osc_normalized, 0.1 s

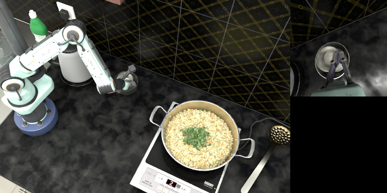R 254 330 59, -5 67 -74, 100 1 -6, 3. Camera 736 -258 1144, -30 44 -85, 84 55 -2

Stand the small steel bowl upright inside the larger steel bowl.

[0.000, 0.000, -0.022, 0.000, 0.000, 0.000, 1.00]
